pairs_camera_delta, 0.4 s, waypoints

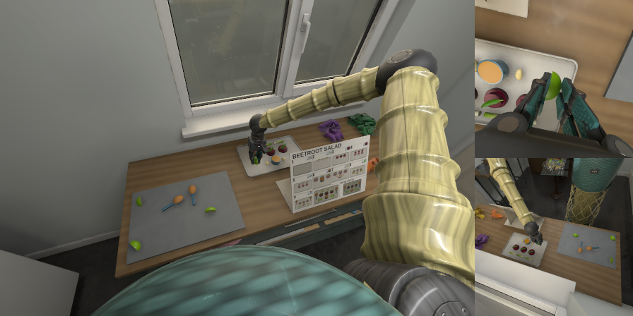R 95 3 977, 0 68 73, -98 15 -14, 21. Base. Head -15 48. Camera 821, 0 -67 -74

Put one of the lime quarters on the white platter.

position x=+45 y=+8 z=+46 rotation rx=+0.2 ry=-2.6 rz=-3.4 grip=-5 | base forward=+0 left=+0 turn_left=+0.0
